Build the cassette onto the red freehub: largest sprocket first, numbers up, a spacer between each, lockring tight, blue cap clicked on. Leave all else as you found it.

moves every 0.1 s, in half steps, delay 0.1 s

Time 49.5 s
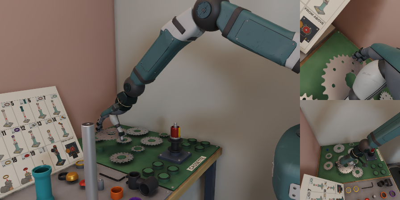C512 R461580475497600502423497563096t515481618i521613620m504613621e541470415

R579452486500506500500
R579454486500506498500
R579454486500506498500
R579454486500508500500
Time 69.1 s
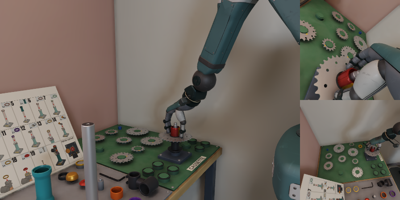C512 R520576465499600501440499580051t515513624i521579625m504579625e568448407

hold
R500484500t500492499i500507500m500506500
R500464500t500478498i500518500m500518500
R500436502t501476498i500528498m500525500
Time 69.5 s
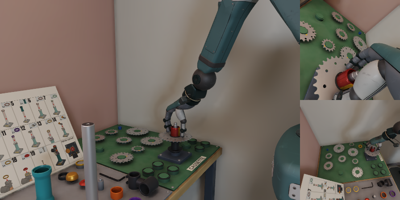C512 R520572465499600501440498580067t515504624i521586626m504586626e570446405

R496422509t500473494i500531492m500528495
R482438541502502500500t499483494
R466466574505504503500t499490495m500514494
R455490594507504506500
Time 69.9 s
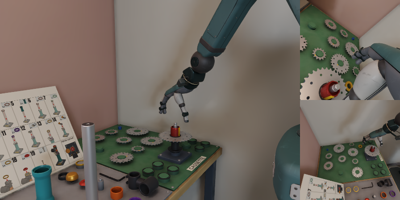C512 R516560473498600503441496581096t515478618i521616618m504614621e573444402

R454502598509504506500t501498498
R457516597507504506500t501499499m500501499
R457530597507504506500
R457542595
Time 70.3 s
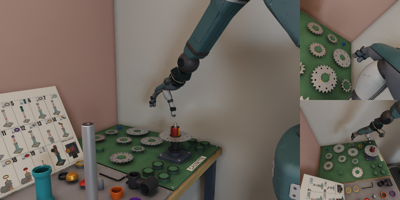C512 R507563494495600508444491582096t515477617i521617618m504618619e565453414

R458548591505502503500
R459550587505502503500
R457552587505502505500
R457554588505502505500
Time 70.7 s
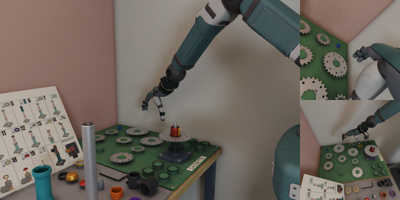C512 R498573513493599510446488583096t515477617i521617618m504618619e558469428

R459554589507502504500
R462550586505502503500
R463546580505502503500
R471538563505502503500
